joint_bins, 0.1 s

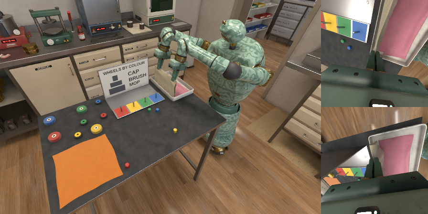R joints 132 45 -90 100 -123 116 -74, 595 -225 128, 27 0 -96, -96 -1 -27, 2. L joints 130 -1 -86 70 133 -119 22, 596 -54 130, 27 2 -96, -96 0 -27, 2. Torso joints 136. Base. Camera 1139 611 691, -41 -60 -68, -84 54 2

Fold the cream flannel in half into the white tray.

126 132 129 136 126 126 134 12 127 131 127 138 123 132 132 0 128 128 128 128
